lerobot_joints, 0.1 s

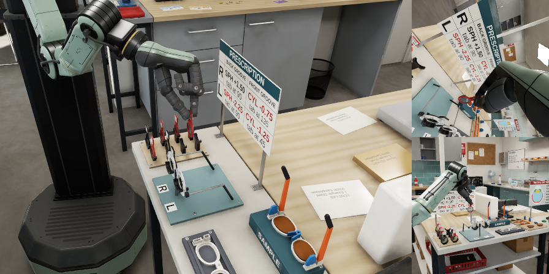R joints -30 27 102 31 -79 -69, 607 428 1112, 53 24 -81, -15 97 18, 0, tips 20 46 149, 22 64 150, 8 53 78, -13 51 69. Torso joints 732. Base. Camera 1283 338 1518, -81 15 -57, 17 99 3
{"j1.pos": -30.1, "j2.pos": 27.0, "j3.pos": 102.1, "j4.pos": 30.6, "j5.pos": -79.2, "j6.pos": -69.0, "grip.pos": 0, "thumb_x.pos": 19.6, "thumb_y.pos": 46.0, "thumb_z.pos": 148.7, "index_x.pos": 22.2, "index_y.pos": 63.6, "index_z.pos": 150.3, "middle_x.pos": 8.1, "middle_y.pos": 53.5, "middle_z.pos": 78.2, "ring_x.pos": -13.5, "ring_y.pos": 50.6, "ring_z.pos": 69.1, "t1.pos": 731.9, "forward.pos": 0.0, "left.pos": 0.0, "turn_left.pos": 0.0}

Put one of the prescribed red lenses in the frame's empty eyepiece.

{"j1.pos": -26.7, "j2.pos": 30.4, "j3.pos": 95.1, "j4.pos": 33.4, "j5.pos": -77.3, "j6.pos": -73.4, "grip.pos": 0, "thumb_x.pos": 20.5, "thumb_y.pos": 52.5, "thumb_z.pos": 146.6, "index_x.pos": 23.2, "index_y.pos": 56.9, "index_z.pos": 148.2, "middle_x.pos": 8.2, "middle_y.pos": 53.0, "middle_z.pos": 78.4, "ring_x.pos": -13.4, "ring_y.pos": 50.2, "ring_z.pos": 69.6, "t1.pos": 731.9, "forward.pos": -0.2, "left.pos": 0.0, "turn_left.pos": 0.0}
